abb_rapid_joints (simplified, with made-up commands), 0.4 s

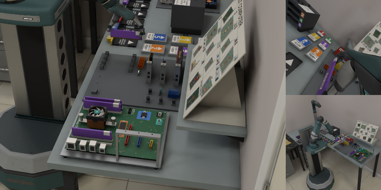R joints -89 25 129 -11 0, 55 480 121, 0 0 -100, 2 100 0, 96, tips 16 -24 116, 22 121 115, 4 111 120. Torso joints 624. Base. Camera 1662 825 1040, -79 -13 -60, -18 98 2
MoveAbsJ [-88.8,24.9,129.2,-11.1,0.2], v10, fine, tool0;
g_MoveTo 96.0;
Set_thumb [16.2,-24.1,116.4];
Set_index [21.9,120.6,115.1];
Set_middle [4.3,110.8,119.8];
Set_torso [624.1];
Set_base [0.0,0.0,0.0];

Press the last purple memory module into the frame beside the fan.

MoveAbsJ [-88.7,24.8,129.2,-11.1,0.2], v60, fine, tool0;
Set_thumb [15.5,-18.4,118.5];
Set_index [20.7,102.5,122.2];
Set_middle [4.2,110.6,119.9];
Set_base [21.7,0.0,0.0];
